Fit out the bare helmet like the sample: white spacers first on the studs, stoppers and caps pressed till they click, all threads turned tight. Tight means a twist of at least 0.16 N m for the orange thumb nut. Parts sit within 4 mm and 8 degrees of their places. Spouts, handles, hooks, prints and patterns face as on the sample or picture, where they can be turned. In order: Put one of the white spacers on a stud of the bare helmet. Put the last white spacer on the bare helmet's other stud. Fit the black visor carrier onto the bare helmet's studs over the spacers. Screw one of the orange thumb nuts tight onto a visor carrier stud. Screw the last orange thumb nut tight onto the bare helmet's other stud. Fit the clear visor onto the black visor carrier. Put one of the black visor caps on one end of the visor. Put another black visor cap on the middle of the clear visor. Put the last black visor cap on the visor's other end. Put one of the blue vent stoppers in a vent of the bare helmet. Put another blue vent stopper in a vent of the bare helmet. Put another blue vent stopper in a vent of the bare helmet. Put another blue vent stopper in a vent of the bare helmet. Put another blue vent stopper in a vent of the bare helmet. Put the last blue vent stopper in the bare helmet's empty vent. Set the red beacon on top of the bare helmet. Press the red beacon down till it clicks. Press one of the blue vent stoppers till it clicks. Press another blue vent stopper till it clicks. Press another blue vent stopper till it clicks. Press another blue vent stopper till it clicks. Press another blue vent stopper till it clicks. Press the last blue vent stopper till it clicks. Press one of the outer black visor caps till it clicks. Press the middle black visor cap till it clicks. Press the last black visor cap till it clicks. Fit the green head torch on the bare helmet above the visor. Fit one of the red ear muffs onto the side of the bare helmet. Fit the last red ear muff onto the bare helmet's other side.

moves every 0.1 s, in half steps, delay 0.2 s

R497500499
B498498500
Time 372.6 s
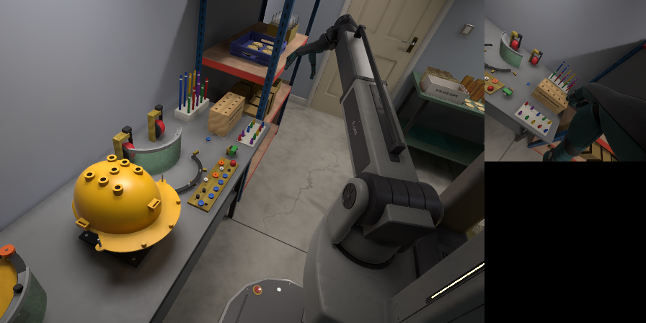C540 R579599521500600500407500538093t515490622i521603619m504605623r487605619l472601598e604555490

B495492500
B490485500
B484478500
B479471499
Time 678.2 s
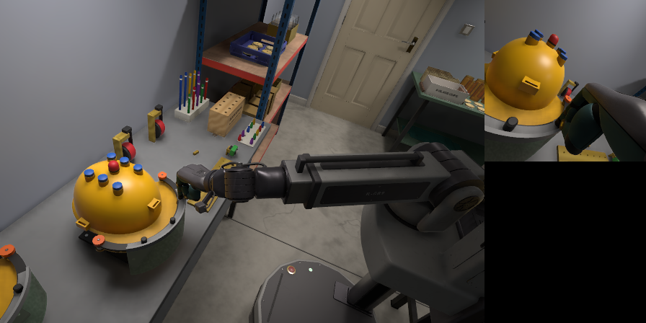C540 R484646378475596515429472565000t521545580i517553620m506536587r491532578l480532571e542604360

hold
R499516503i501493498
R499504503498502497500i501492498
R501496502498504497500
R502490499498506497500i501492497
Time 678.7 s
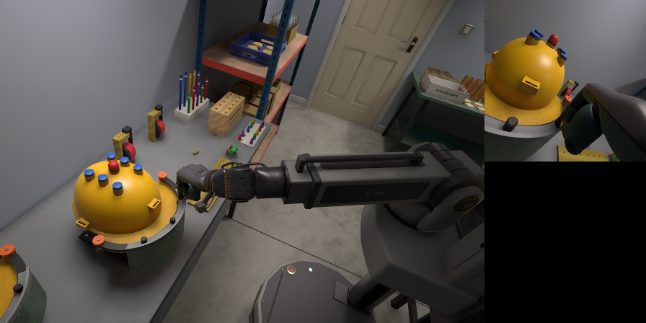C540 R484646378476596514429472565000t521545580i517552620m506536587r491532578l480532571e542603360

R502488492499514494500
R502492487499522494500i499500500
R500494484498528492500i499504501
R499492482497532490500i499504502
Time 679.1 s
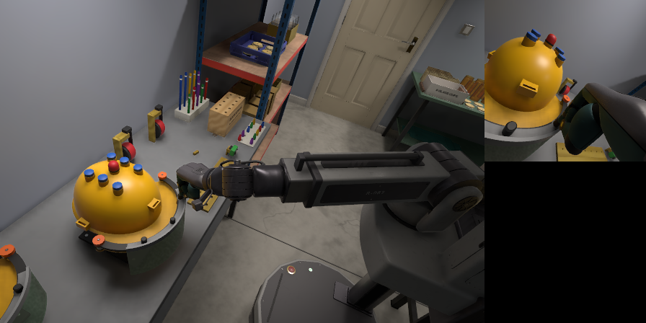C540 R485644377480597515434475571000t521545580i519545617m506536587r491532578l480532571e539600356

R499492482495534491500
R500492484493534492500
R499492482492530495500
R500494484494526497500
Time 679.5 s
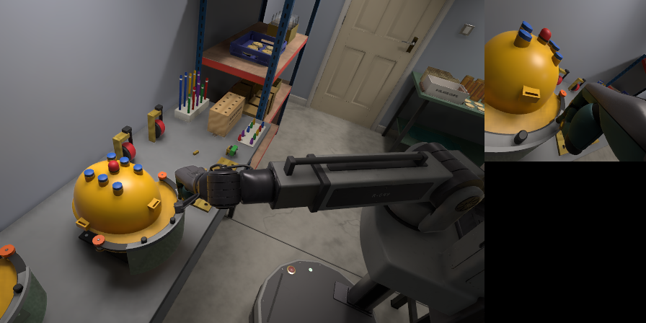C540 R485642373490598516452481586000t521545580i518549619m506536587r491532578l480532571e530597348

R499496491495520496500
R500496496498514497500
hold
hold
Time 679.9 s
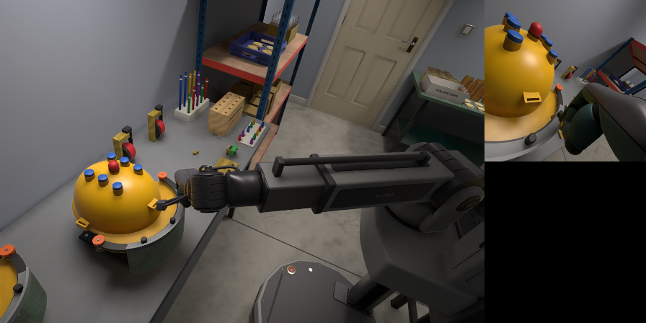C540 R485641369495599513468486594000t521545580i518549619m506536587r491532578l480532571e524595344

hold
Rt500500502i500503501
Rt499498514i498516504
Rt496480535i497535503
Rt494458538i498545499l501500500
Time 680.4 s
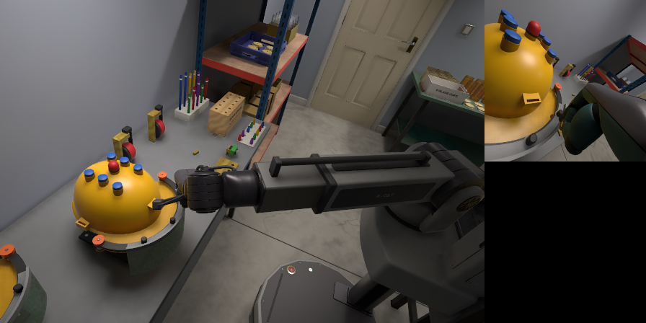C540 R486641369495599514469486594000t521545581i518551620m506536587r491532578l480532571e524595344

Rt495449526i500537496
Rt498466509l502500500
Rt499482500
hold
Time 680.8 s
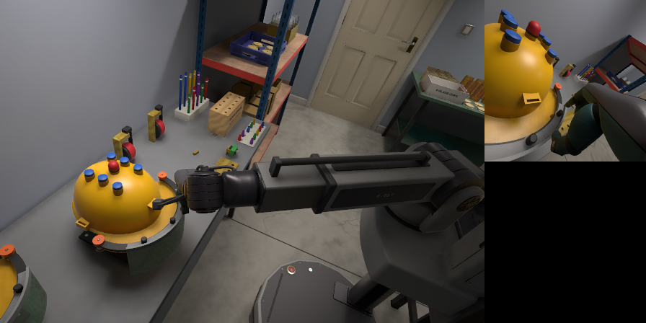C540 R486641369495599514469486594051t515501623i515599620m506536587r491532578l481532571e524595344

hold
R498500501497502499500t500503500i500497501
R499500498497506499500t500507500i499494502
R498498497497510499500t500510500i499491503
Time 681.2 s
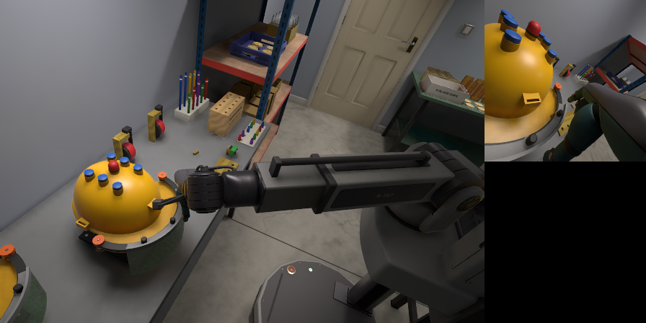C540 R486641369496599513469486594063t515491622i516603619m506536587r491532578l482532571e524594344

R499498494497512499500t500511500i500490503
R499498494497516499500t500511500i500489502
R498496492495518499500t500511500i500489502
R497496490495520499500t500509500i500489501
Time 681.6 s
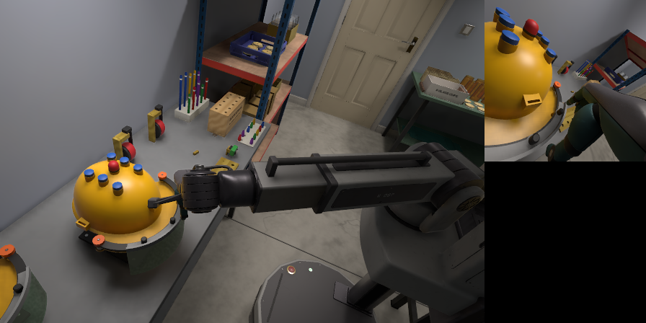C540 R486641367497599512477488597046t515503622i515592622m506536587r491532578l482532571e520594342

R496498489495522499500t500507500i500490501
R496498489495522499500t500505500i500490500
R498500489493522500500t500505500i500490500
R497500490493522500500t500505500i500494500
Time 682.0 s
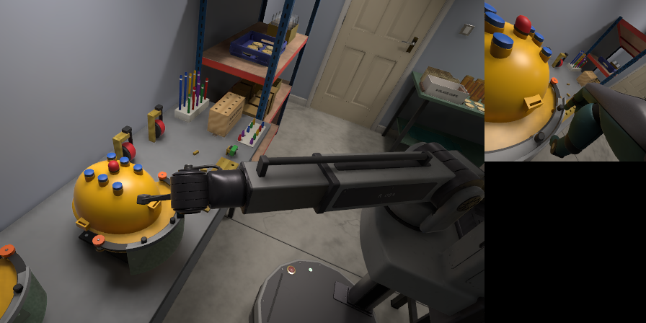C540 R485640365499600508493492599029t515514622i515579623m506536587r491532578l482532571e514592340

R496500489496522500500t500507500i500494500
R496502489496522500500t500507500i500495500
R494504490493522500500t500508500
R494504490493522500500t500504500
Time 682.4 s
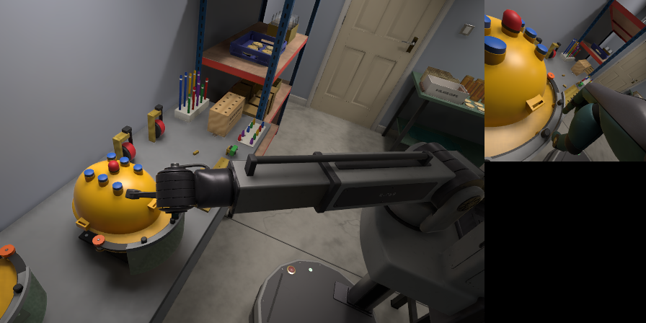C540 R484640361500600504510496599017t515521622i516570623m506536587r491532578l482532571e509591338

R495504491494522501500t500505500
R496504493496520500500t500504498i500495499l501501499
R496506493496520500500t500502500i499500500l501501500
R497506495496516500500
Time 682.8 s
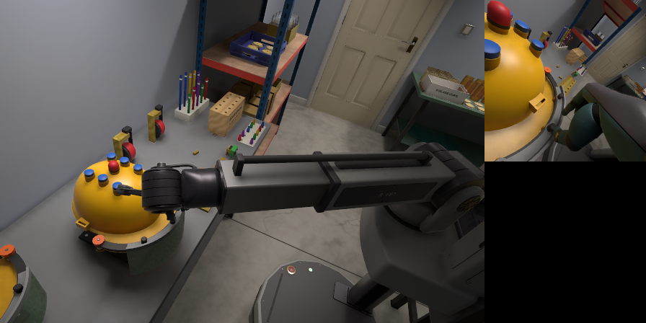C540 R483641359499600500526501596009t515527622i516567623m506536587r491532578l482532571e503591337

R497506495496512500500i500502500
R498504497497508499500
R499504498498506501500
hold
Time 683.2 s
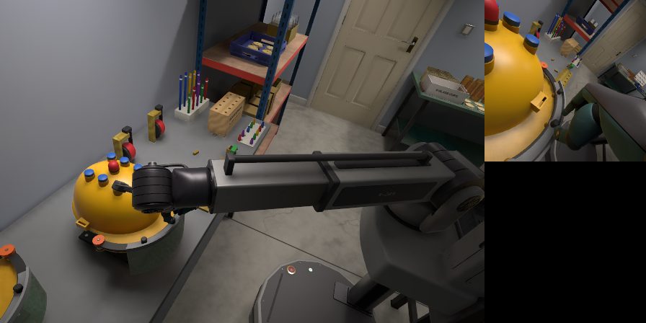C540 R483642357499600497537503593008t515528622i515566623m506536587r491532578l482532570e500591337

hold
hold
R496508505
R491516508
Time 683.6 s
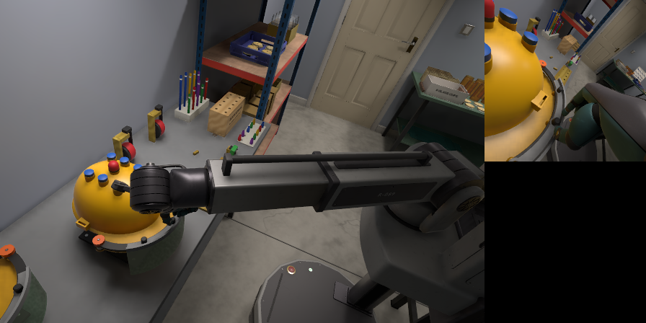C540 R483643356498600497539504592008t515528622i516566622m506536587r491532578l482532570e500592337

R492520507
R498520504
R499512503
hold
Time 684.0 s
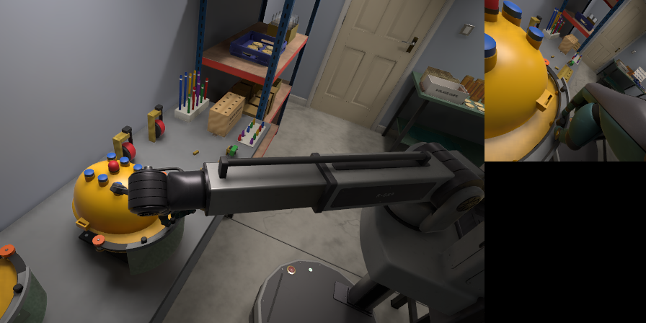C540 R482647357498600497539504592008t515528622i516566622m506536587r491532578l482532570e499595338

hold
hold
hold
R500500500
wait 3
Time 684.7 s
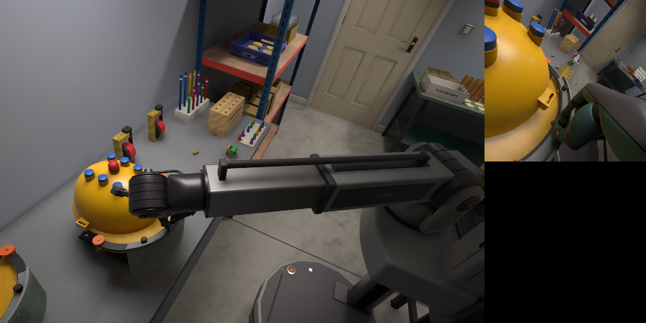C540 R482647357498600497539504592008t515528622i516566622m506536587r491532578l482532570e499596338

Rt500505500i500502501
Rt500506499i499500500
Rt500506500i500499500
Rt500505500i500497500
Rt500504500
Rt500504500i500498500
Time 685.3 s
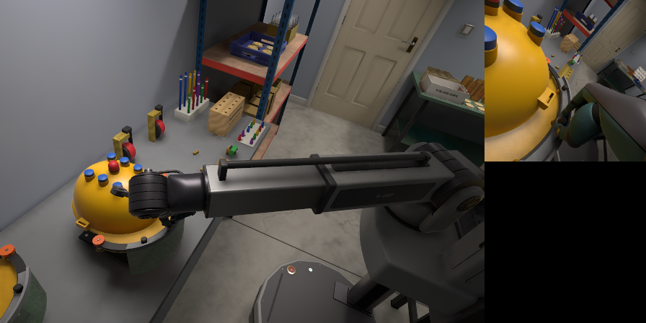C540 R482647357498600497539504592002t515534622i515566623m506536587r491532578l482532570e499596338

Rt500499500i501496500
Ri501495499
Rt500499499i501495499
hold
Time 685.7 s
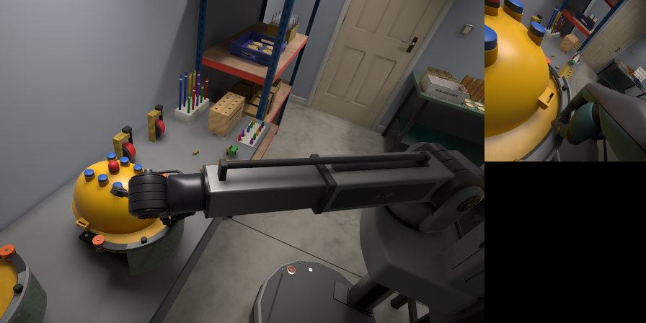C540 R482647357498600497539504592000t515535623i516562622m506536587r491532578l482532570e499595338

Rt501506498i500499500
Rt501511497i500495499m500499497r500499496l501499497
Rt501514495i501490497m501498496l502499496
Rt501511496i502489497m501498496r500499496
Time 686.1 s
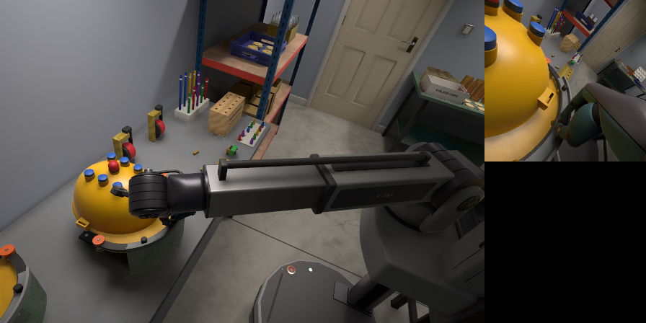C540 R482647357498600497539504592000t515535622i516561622m506536587r491532578l482532570e499596338

Rt501512496i502488497m500498496r500499496l502499496
Rm500498496r500499496l501499496
Rm500499496r500499496l501499496
Rm500499496r500499496l501500496
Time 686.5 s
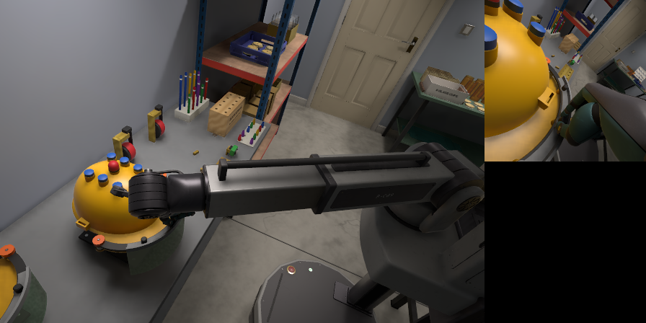C540 R482647357498600497539504592000t515537622i516560622m507534581r492530573l483531565e499596338

Ri501490497m500499496r500499496l501500497
Rm500499496r500499496l501500497
R499498503m500499496r500499496
hold
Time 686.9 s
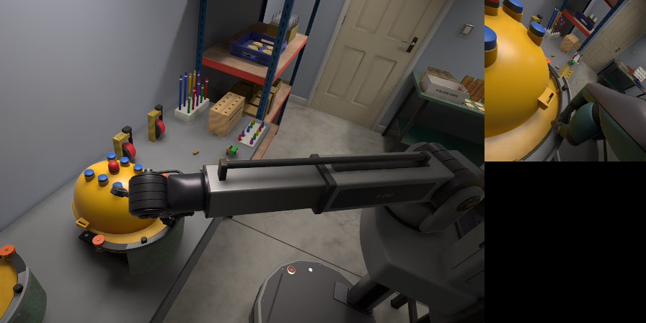C540 R482647357498600497539504592000t515536622i516559622m507532576r492529569l483530560e499596338

R499496503m500500497r500500496l500501499
hold
hold
Rm500501498r500500497l501500500
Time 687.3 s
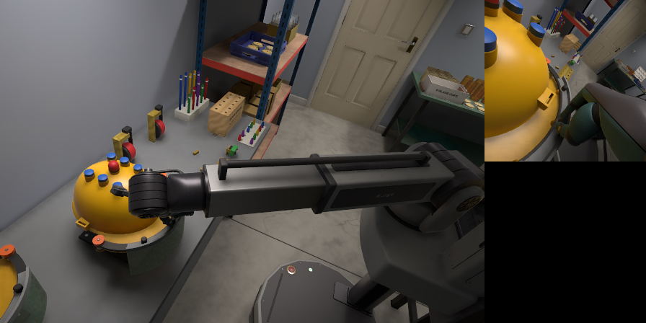C540 R482647357498600497539504592000t515536622i516559622m507532572r492528566l483530558e499595338

R501498502
hold
R498498501
hold
hold
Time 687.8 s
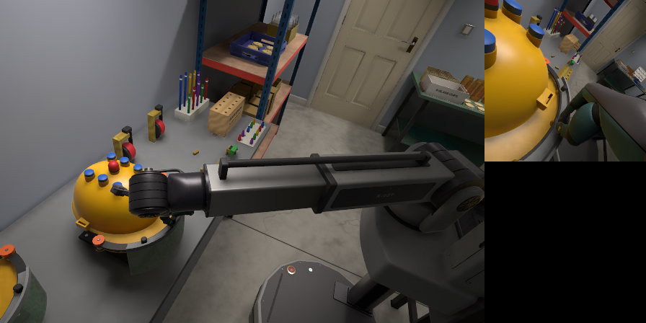C540 R482646357498600497539504592000t515536622i516559622m507533570r492528564l483531556e499595338

hold
R499492503
R499486503
R501486502
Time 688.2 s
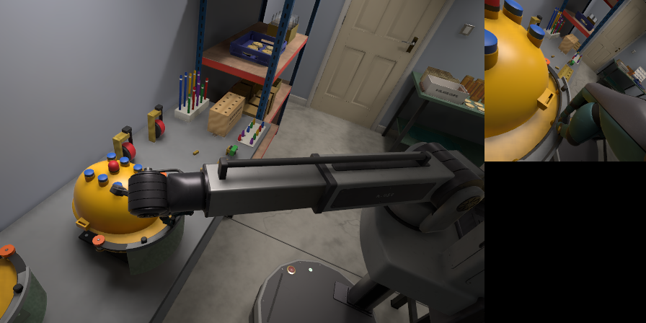C540 R481646357498600497539504592000t515536622i516559622m507533570r492528564l483531556e499594338

R501488502
R499492503
hold
hold
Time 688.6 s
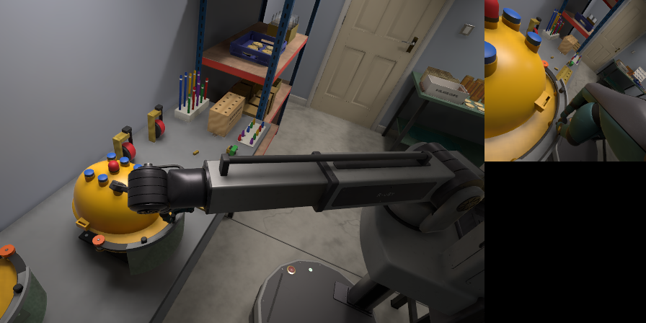C540 R482643357498600497539504592000t515536622i516559622m507533570r492528564l483531556e499592338

hold
R499502503
R499504503
R501506502
R501508502
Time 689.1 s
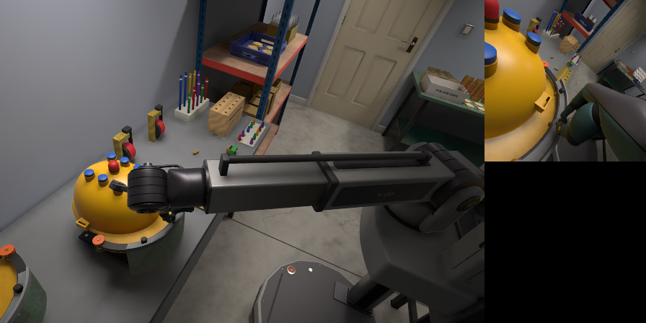C540 R481644357498600497539504592000t515536622i516559622m507533570r492528564l483531556e499592338

R499508503
R499508503
R499508503
R499506503
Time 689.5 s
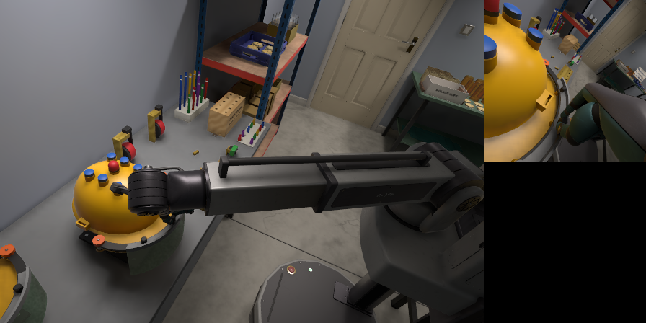C540 R482645357498600497539504592000t515536622i516559622m507533570r492528564l483531556e499594338

R499506503
hold
R499504503
R499504503
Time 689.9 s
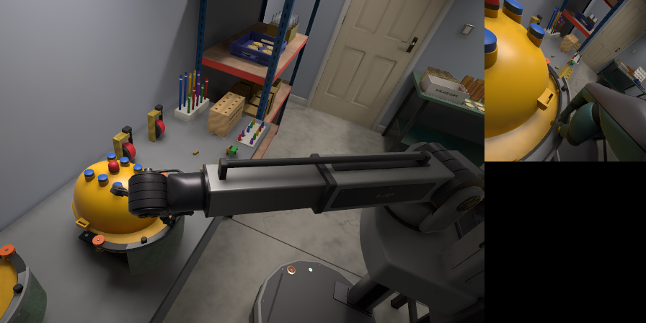C540 R482647357498600497539504592000t515536622i516559622m507533570r492528564l483531556e499595338

R498504501
R500504500
R501504502
hold
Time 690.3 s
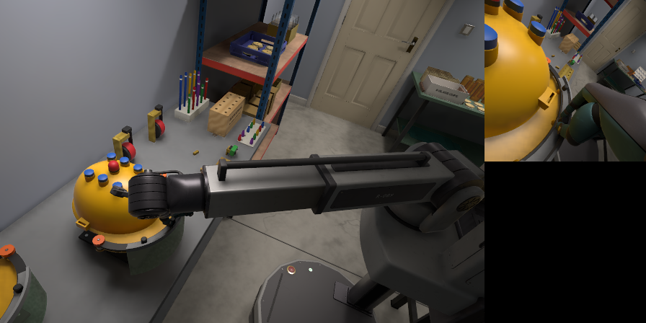C540 R482648357498600497539504592000t515536622i516559622m507533570r492528564l483531556e499596338

hold
R499500503
hold
hold
hold
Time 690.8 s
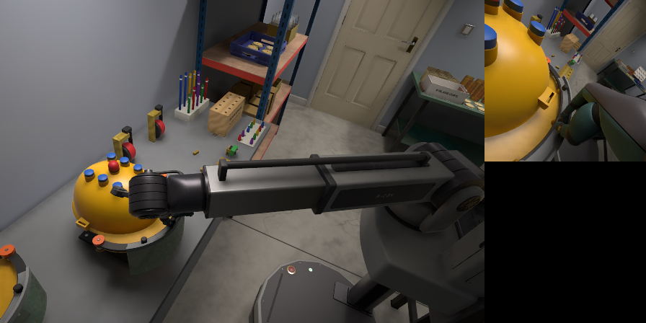C540 R482647357498600497539504592000t515536622i516559622m507533570r492528564l483531556e499596338

Rt501508498i501494499r500500499
Rt500501500i500499500r500500499l500500501
Rt500499500i500501500r499500500l499500500
Rr499500500l501500500
Rt500499499i500501500r500500499l501500500
Rt500499500r501500500l501500500
Rt500496500i499504501
Rt500494500i499507501m500501504r499501505l500501504
Rt500493500i499505501m500501510r499501506l500500505
Rt501494500m500500510l499501510
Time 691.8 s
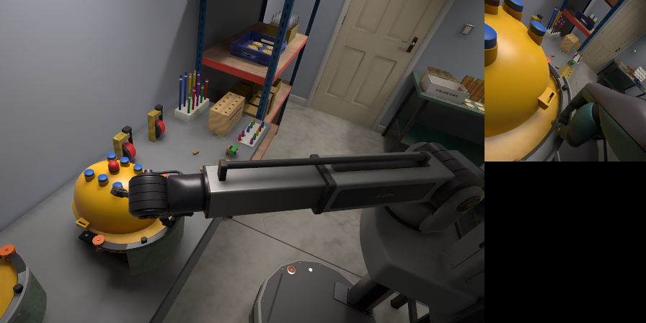C540 R482648357498600497539504592000t515533622i516563622m507533570r493528564l483530556e499596338

Rt500499500m500502509r499502508l500500505
Rm500503505l500500506
R499494503m500503504r500501505l500500505
R499482503t500501500m500501504r500501503l500501502
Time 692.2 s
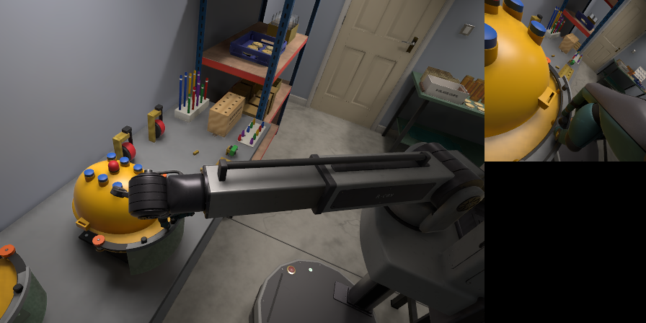C540 R482648357498600497539504592008t515527622i515566623m507534582r491530574l482531564e499596338

R501476502500498500500l500501502
R500480500502490499500l500501503
R501486497503482501500l500501503
R501492495504474502500
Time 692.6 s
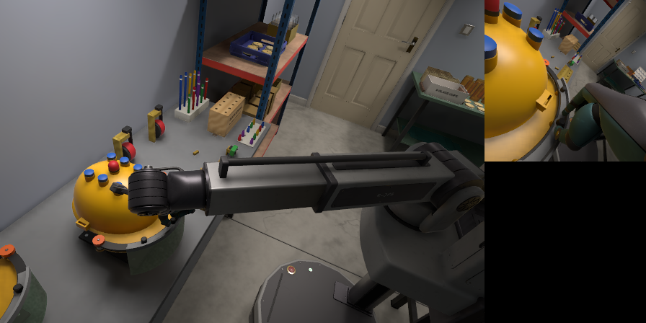C540 R482644357498600497537504593008t515528622i515567623m507536587r491531578l482531568e500592337

R503496494504468502500
R503496494504464502500
R502498492505464504500
R502502492506464503500
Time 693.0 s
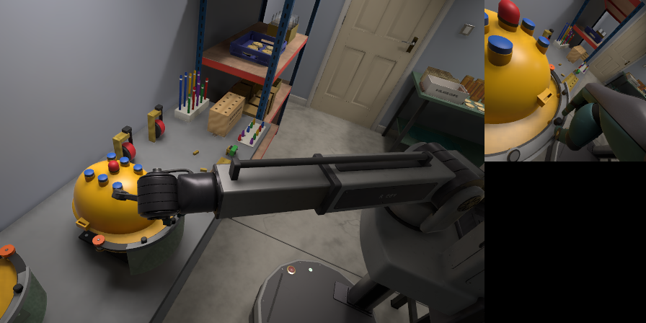C540 R482642355498600499517501599008t515528622i515567623m507536587r491532578l482532570e507592335

R503504494506466503500
R503504494505470504500
R501502495502474503500
R501502497501480502500
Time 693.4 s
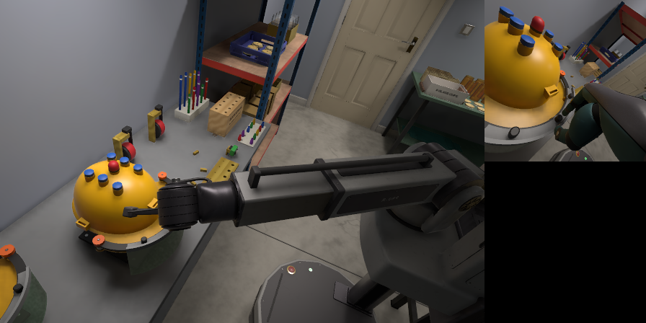C540 R483643353495600503490497599008t515528622i515567623m507536587r491532578l482532570e516594332

R500502500501488502500
hold
hold
hold
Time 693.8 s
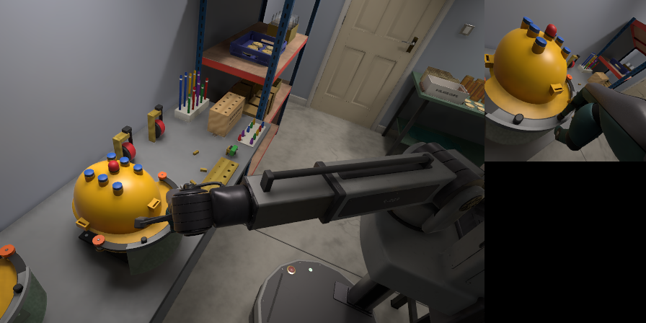C540 R483643352493600503477495597008t515528622i515567623m507536587r491532578l482532570e520594333

R499506503
R501514502
R498516501
R498518501
R498522501i500499500
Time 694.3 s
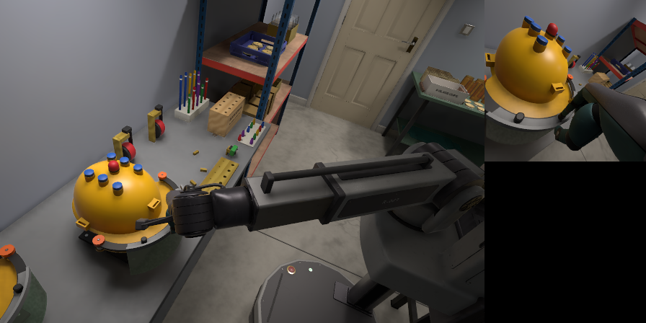C540 R483644352493600504477495597008t515528622i515567623m507536587r491532578l482532570e520596332

R498524501i500498500
R498526501
R498526501i501497500
R498528501i501496500
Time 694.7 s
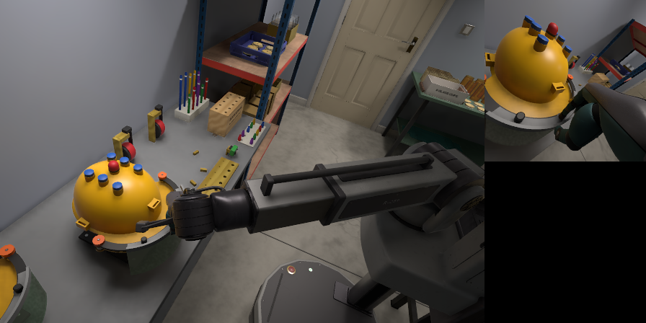C540 R483645352492600505478493597009t515528622i515569623m507536587r491532578l482532570e519597332

R498530501
hold
hold
R499530498i500497500
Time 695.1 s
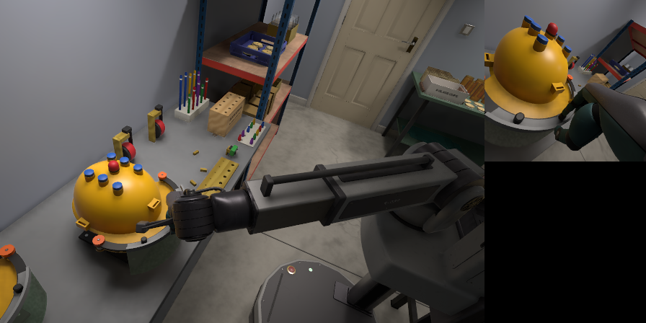C540 R483645353492599506478492597008t515528622i515567623m507536587r491532578l482532570e519597332

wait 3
R499532498
R499534498
hold
Ri501497500
R497534499
hold
R497534499
hold
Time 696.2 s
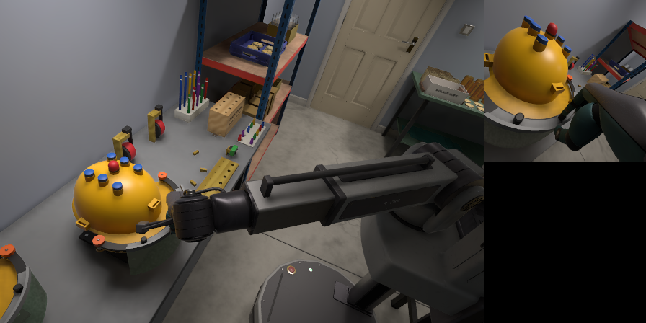C540 R483645353492599506478492597008t515528622i515566623m507536587r491532578l482532570e519598332

R500534496
Ri500498500
R501534497
R500534500
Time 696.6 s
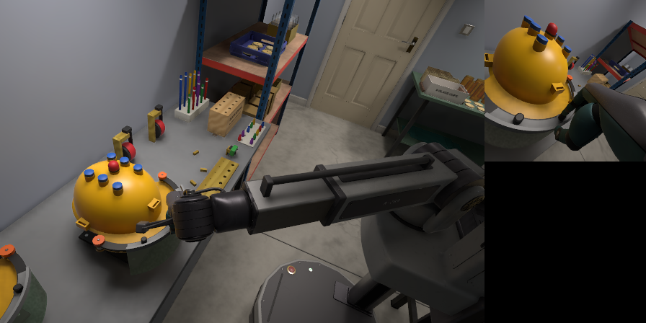C540 R483645353492599506478492597008t515528622i515567623m507536587r491532578l482532570e519597332

hold
hold
R499534498
hold
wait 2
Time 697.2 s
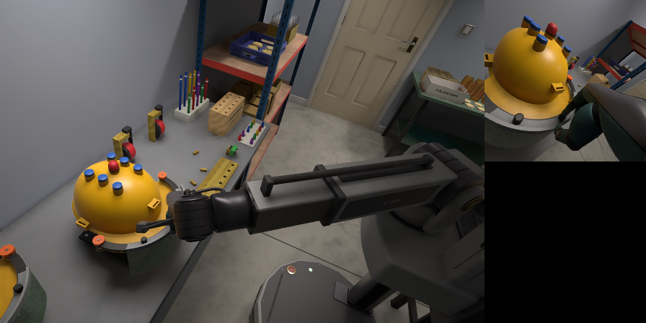C540 R483645353492599506478492597007t515528622i515566623m507536587r491532578l482532570e519597332

R499524498
R499512498i500499500
R499502498
R500496500
R501496502
hold
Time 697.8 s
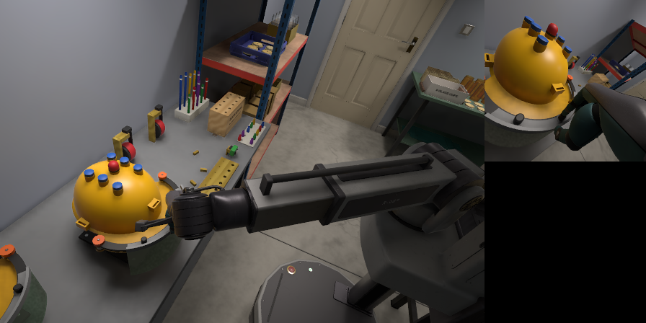C540 R482644353493600505477494597008t515528622i515566623m507536587r491532578l482532570e519596332

hold
hold
Ri500501500
hold
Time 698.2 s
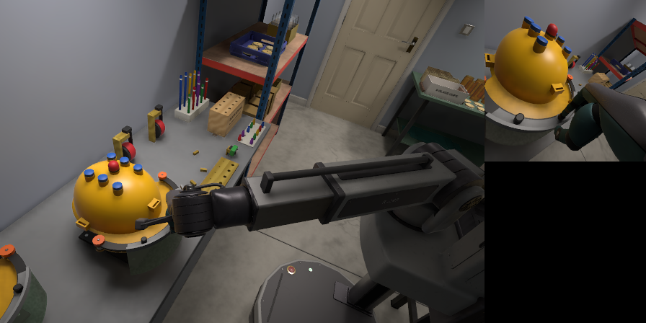C540 R483644352493600504477495597007t515528622i515565623m507536587r491532578l482532570e519595333

R498502501
hold
R499502503
hold
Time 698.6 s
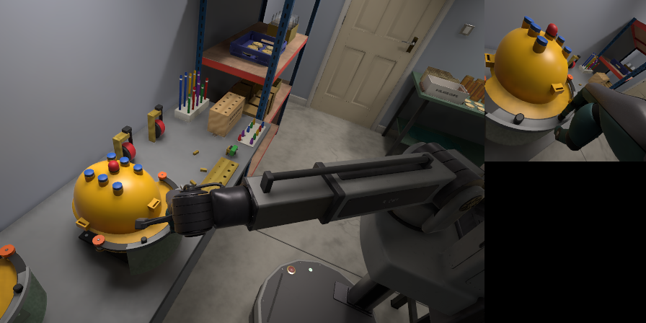C540 R483644352493600503478495597008t515528622i515566623m507536587r491532578l482532570e519595333

hold
hold
R499494503500502500500
R498490504499508498500
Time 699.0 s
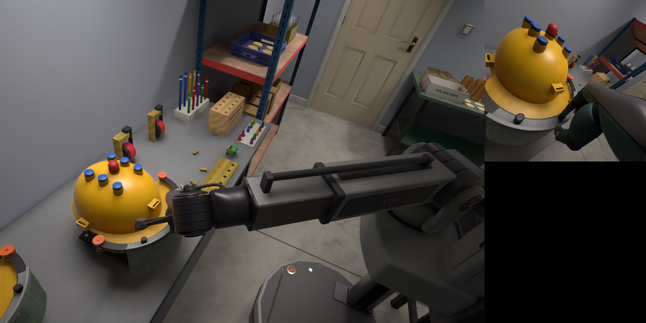C540 R483644352493600503478495597008t515528622i515566623m507536587r491532578l482532570e519595333

R497492506499516498500
R498498508496522498500
R499500510495526496500
R497500511495530496500
